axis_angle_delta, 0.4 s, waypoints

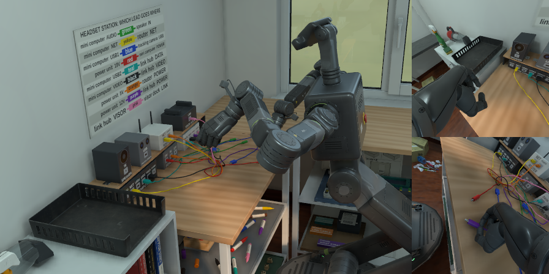R 322 -199 -4, -13 12 -98, 65 76 0, 0, tips 18 38 105, 19 52 106, 7 44 68, -10 40 60, -21 40 55. L 400 335 268, 35 -22 -91, -53 -85 0, 7, tips 17 -31 107, 18 -62 108, 6 -43 74, -10 -40 66, -22 -39 60. Base. Camera -173 1712 907, 36 -85 -38, -93 -37 -6

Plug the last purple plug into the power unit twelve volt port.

right position: 0.0 0.0 0.5; gripper: 0.0; thumb: 0.3 2.2 -1.5; index: 0.5 -2.1 -1.5; middle: 0.0 0.1 -0.4; ring: 0.0 0.1 -0.3; little: 0.0 0.0 -0.2
left position: 0.0 0.0 0.0; gripper: 0.6; thumb: 0.0 0.0 0.0; index: 0.0 -0.1 0.0; middle: 0.0 0.0 -0.1; ring: 0.0 0.0 0.0; little: 0.0 0.0 0.0
base: 0.0 0.1 0.0
